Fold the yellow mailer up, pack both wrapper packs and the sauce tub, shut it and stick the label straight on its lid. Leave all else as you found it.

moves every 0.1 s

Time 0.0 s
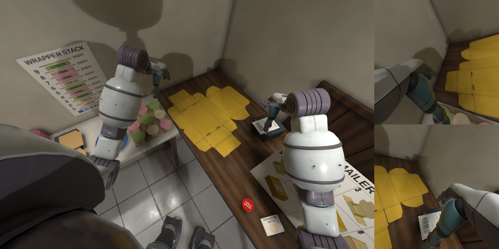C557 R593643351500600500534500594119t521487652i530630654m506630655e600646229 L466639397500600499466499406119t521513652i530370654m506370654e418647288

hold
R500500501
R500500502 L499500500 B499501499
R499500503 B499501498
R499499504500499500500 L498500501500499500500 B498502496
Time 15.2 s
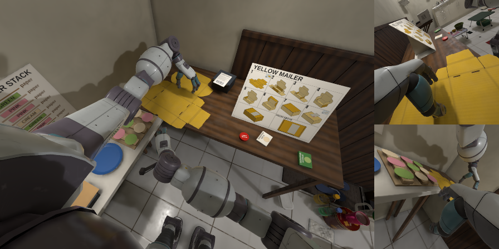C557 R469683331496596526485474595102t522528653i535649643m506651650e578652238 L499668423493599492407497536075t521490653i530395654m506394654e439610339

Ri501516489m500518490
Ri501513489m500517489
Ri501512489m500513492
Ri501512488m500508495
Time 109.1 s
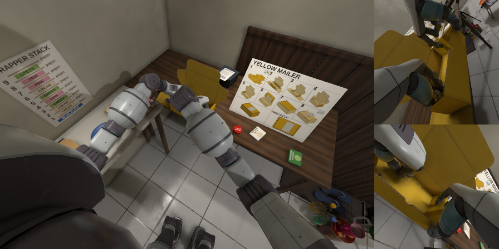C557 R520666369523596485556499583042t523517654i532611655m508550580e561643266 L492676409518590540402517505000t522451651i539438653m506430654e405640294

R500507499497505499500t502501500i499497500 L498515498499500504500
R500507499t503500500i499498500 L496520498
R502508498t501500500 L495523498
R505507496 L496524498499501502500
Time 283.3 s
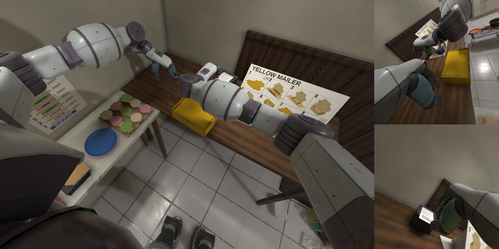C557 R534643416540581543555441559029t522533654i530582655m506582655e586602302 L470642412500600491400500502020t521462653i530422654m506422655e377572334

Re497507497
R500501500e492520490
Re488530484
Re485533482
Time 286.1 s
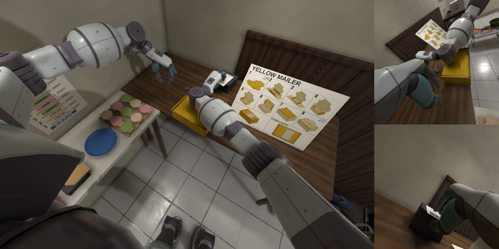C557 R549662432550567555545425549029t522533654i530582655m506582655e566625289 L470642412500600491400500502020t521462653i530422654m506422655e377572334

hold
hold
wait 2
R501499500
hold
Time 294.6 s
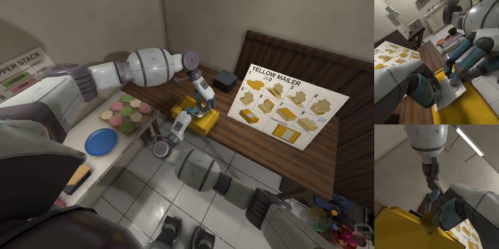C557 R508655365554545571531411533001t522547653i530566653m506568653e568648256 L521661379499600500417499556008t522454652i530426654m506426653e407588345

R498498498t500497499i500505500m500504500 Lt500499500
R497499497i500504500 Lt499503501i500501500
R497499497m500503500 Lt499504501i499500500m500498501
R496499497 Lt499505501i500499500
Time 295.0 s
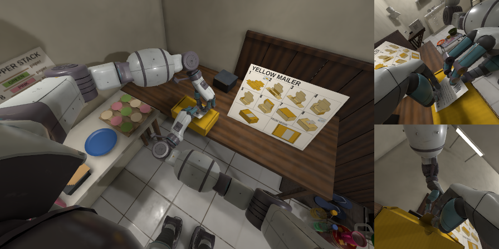C557 R507655365554545571531411533010t521541653i530571653m505572653e567648256 L521661379499600500417499556005t522452651i530427653m506427653e406588345

R496499497t500504498 Li500499501m500497501
R495499496 Lt499506501i500498501
R495499495t500505498
R494499495t500506498 L498508501
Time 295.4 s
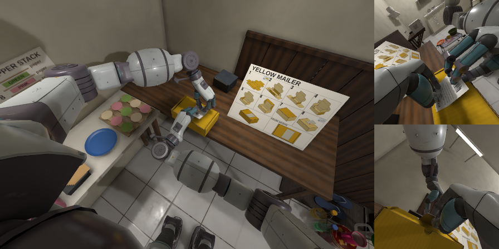C557 R507655364555545571531411533011t521541652i530571654m505573653e567648255 L521661379499600500417499556008t522455652i530427654m506426653e406588345

R494499495 Lt499504501
Rt501507498
Lt499502501i500498501
Rt501506499 Lt499501501i500499501
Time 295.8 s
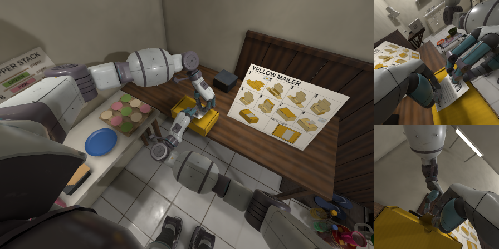C557 R506655363555545571531411533008t521543652i530571654m505573653e567649255 L521661379499600500417499556009t522456652i530427653m506426653e406588345

Rt501506499
Lt499502501i500498501
Lt499503501
R497499498
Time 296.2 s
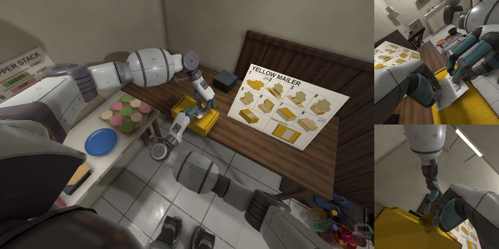C557 R506655363554545571531411533006t521546652i530571654m505573653e567649255 L521661379499600500417499556008t523455652i530427654m506426653e406588345

R497499498t501502499
R497499498
R497499498 Lt499504501
Rt500502499 Li500497501
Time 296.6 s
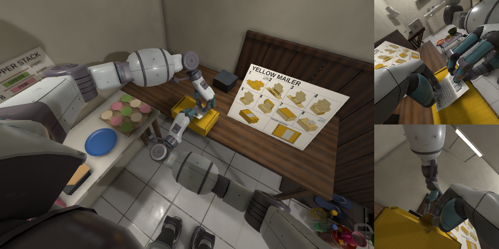C557 R506655362554545571531411533007t522545652i530571654m505573653e566649255 L521661379499600500417499556008t523455652i530427654m506426653e406588345

hold
hold
R497499499
R497499498t500502499e495505493
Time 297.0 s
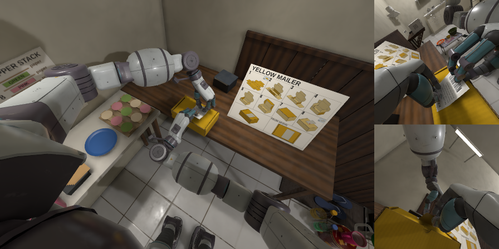C557 R505655362554545571531411533007t521545652i530571654m505573653e566649254 L521661379499600500417499556009t523456652i530427654m506426653e407588345

R497499498e493507489
R497500497e493507487
hold
hold
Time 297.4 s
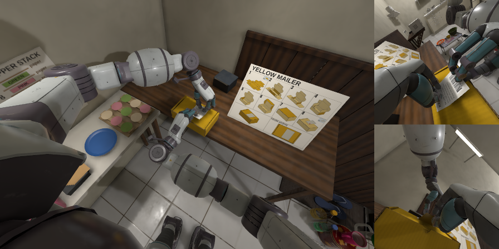C557 R505655361554545571531411533006t522546651i530571654m505573653e564651251 L521661379499600500417499556009t523456652i530427654m506426653e406588345

Rt500501500i500501500
Rt500497502i500503501m500501501
Rt500495502i500503501m500502501
Ri500503501
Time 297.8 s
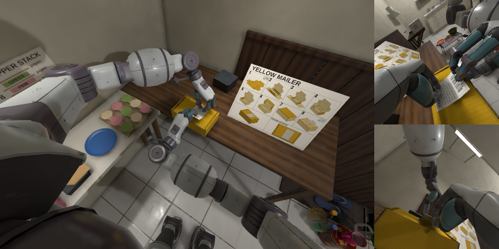C557 R504655361554545571531411533011t522543653i530574654m505574654e564651251 L521661379499600500417499556009t523456652i530427654m506426653e407588345

Rt500497500
R501502502t500498500
R501502503
Rm500501501
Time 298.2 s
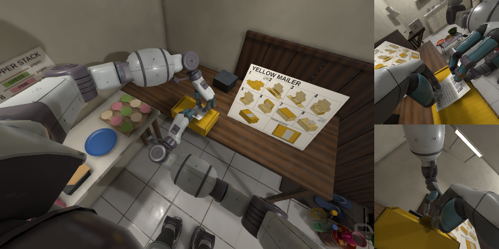C557 R505655361554545571531411533014t521541653i530575655m505575654e564651251 L521661379499600500417499556009t523456652i530427654m506426653e407588345

R500501502
hold
hold
L500501501500500500500
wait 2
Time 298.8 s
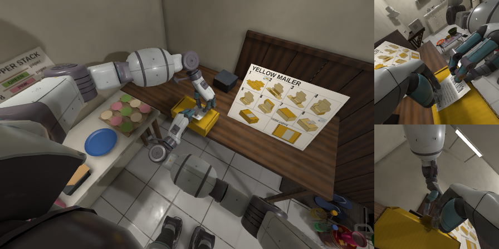C557 R505655361554545571531411533014t521541653i530575655m505576655e564651250 L521660379499600500417499556012t522458653i530426654m506425654e406588344

hold
hold
hold
R496501495
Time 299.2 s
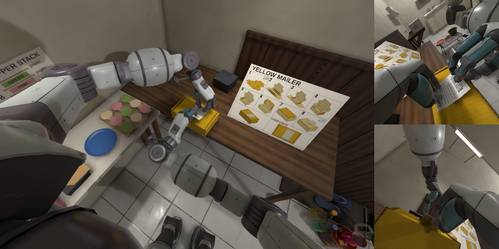C557 R505655361554545571531411533014t521541653i530575655m505576655e564651250 L521660379499600501417499556013t522459653i530425655m506424654e406588345

R492501489 Lt499502500i500498500m500499500
R488501482 Lt499503500i500497500m500498500
R487498476 L500501500m500497500
R490492467e493511471 L499498500t500503500i500497500
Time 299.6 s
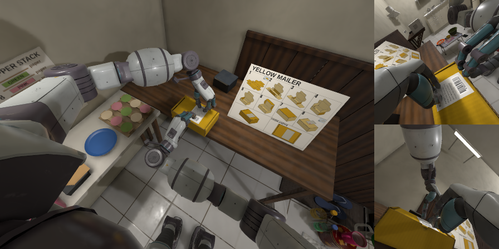C557 R501655355554545571531411533014t521541653i530575655m505576655e562652247 L521660379499600500417499556017t521460653i530424654m506423654e406588344

R498487460e500512464 L497495498t500503500
R512482459e515508466 L492492490t500501500
R522478465e527502477 L487493481
R519485479 L485501480
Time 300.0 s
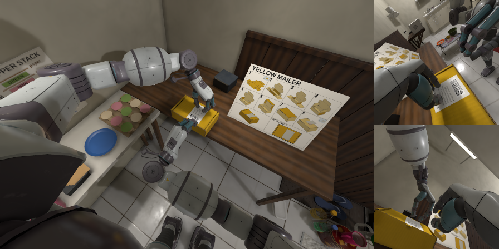C557 R504647340554545571532411533014t521540653i530575655m505576655e567656235 L518657376499600501417499556021t521463653i530421654m506421654e402586343

R509495492 L487510482
L492514490
L496513497
L500509500
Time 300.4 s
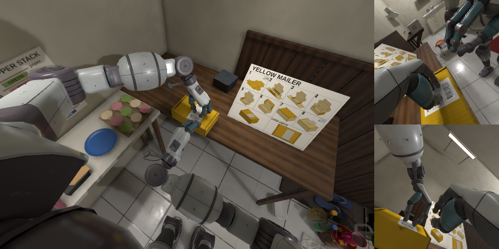C557 R506646338554545571531411533014t522540653i530575655m505576655e569655233 L515661371499600501417499556020t521462653i530421654m506421654e398587341

L500506500
L500501500t500496499i499502499
L498494499t501491498i499505499m500502500
L493491492t501488497i500506498m500503499
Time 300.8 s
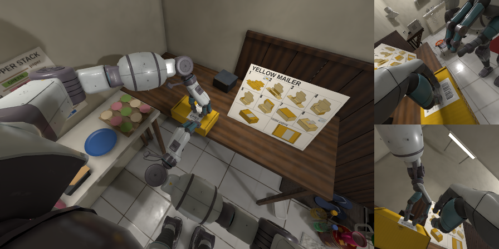C557 R506646337554545571531411533014t521540653i530575655m505576655e568655233 L514660370499600500417499556016t522459652i529424653m506422654e397587340

L489491485i500505499
L488501481t499507502i500496502m500499501e485495493
L490508485i500494502
L495512493m500498501
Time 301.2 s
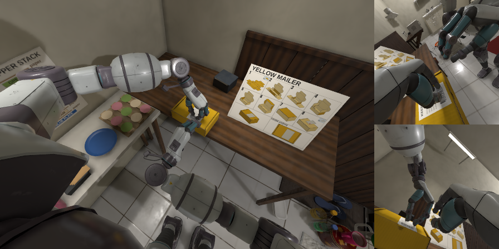C557 R506646338554545571531411533014t521540653i530575655m505576655e569655234 L511659365499600501417498556015t521459652i530424654m506423654e392585339

L498513498
L500509501
Lt500501500
Lm500499501
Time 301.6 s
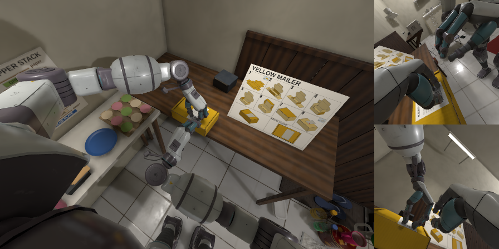C557 R506646338554545571531411533014t521540653i530575655m505576655e569655234 L510661365499600501417499556018t522461653i530422654m506423654e392586338

hold
Lt500501501i500499501
Lm499498501
hold
Lt500502500m499497501
hold
R500499501
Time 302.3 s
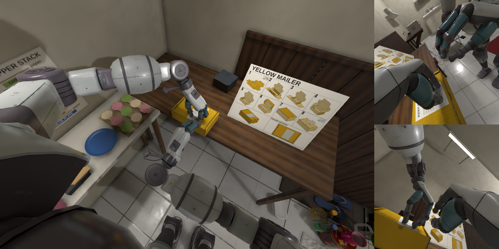C557 R506646338554545571531411533014t521540653i530575655m505576655e569655234 L510661365499600500417499556019t522462653i530423655m505422654e392586338

Li500498500m500497501
Lt499502501
Li500497501m501497502
hold
hold
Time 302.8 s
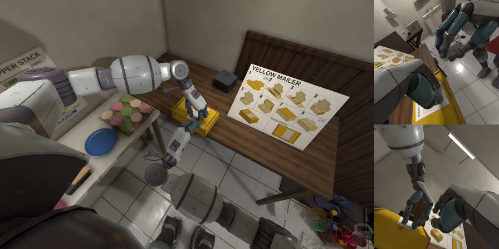C557 R506646338554545571531411533014t522540653i530575655m505576655e569656234 L510661365499600501417499556019t522461653i530423655m506422654e392586338

L499493500t499507500i500493500m500493501
L497478502t499512500i500489500m500488501
L487463509499495500500t500512500i500488500m500487500
L474460517497489500500t501509500i500491500m500491499
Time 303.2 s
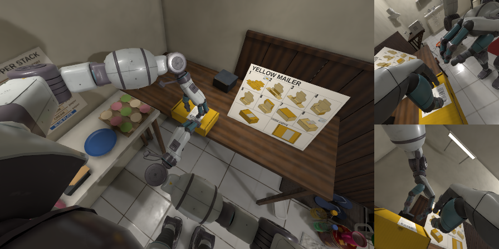C557 R506646338554545571531411533014t522540653i530575655m505576655e568655233 L507651366499600500415499552043t521473653i530411655m506409655e388583337

L461469522496484500500t501508500i500492500m500493499e466477487
L455478527495481499500t500508500i500492500m500493500e464479483
L452485529495480499500i500495500m500495500e465481480
L452489530495480499500e468484479
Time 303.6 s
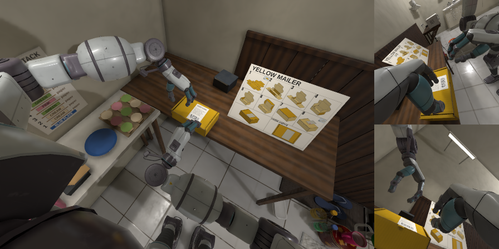C557 R506646338554545571531411533014t521540653i530575655m505576655e569656233 L489642377501600494404502529059t521481653i530402655m506402655e375575331

L452492529495480499500e471486479
L452496528495480499500e473488480
L452497529495480499500e476488481
L454499527496481499500e480489483
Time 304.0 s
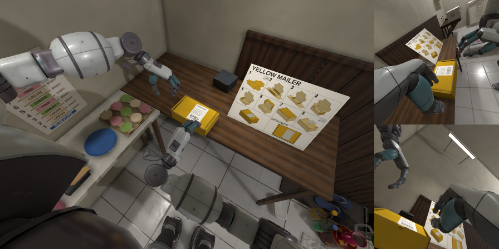C557 R506646337554545571531411533014t521540653i530575655m505576655e569655233 L470640388505599487400505501059t521482653i530402655m506402654e364569323

L470500518497488500500
L488501507499495500500
hold
hold
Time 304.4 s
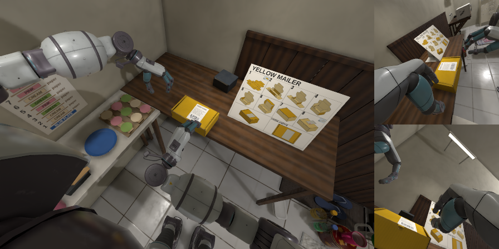C557 R506646337554545571531411533014t522540653i530575655m505576655e569655233 L465640391506599486400505493060t521482653i530402655m506402654e360567320

hold
hold
hold
L500500499
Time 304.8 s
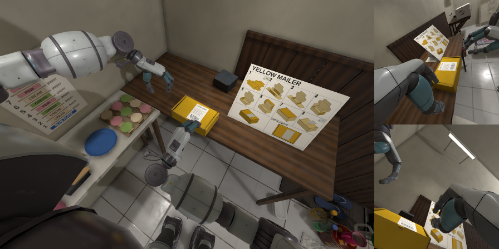C557 R506646337554545571531411533014t522540653i530575655m505576655e569655233 L465640391506599486400505493060t521482653i530402655m506402654e361567320

L501500499
R500500500
hold
hold
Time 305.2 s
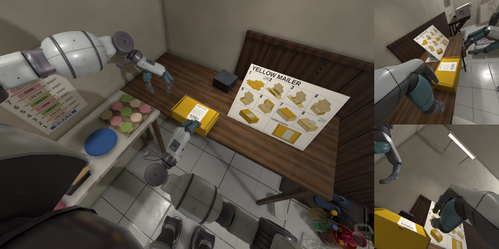C557 R506646338554545571531411533014t522540653i530575655m505576655e569655233 L465640391506599486400505493060t521482653i530402655m506402654e361567320

R509489494t500498501i500502500m500502500
R517479487t500494501i500506500m500505500
R523472483t500491500i500509500m500508500e515501476
R522474484t500490500i500511500m500510500e510503473
